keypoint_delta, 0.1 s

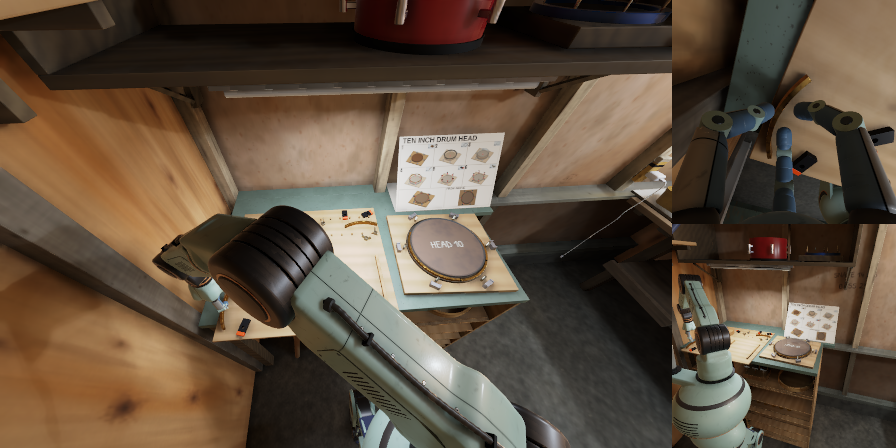R -342 660 266, -5 100 5, 100 6 -5, 25, tips 0 -20 147, 18 10 147, -17 10 147. Base. Head -5 50. Camera 708, 0 77 64, 100 0 0

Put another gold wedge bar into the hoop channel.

R498520501505500499496499500t500500500i500500500m500500500 B500500500 E501500
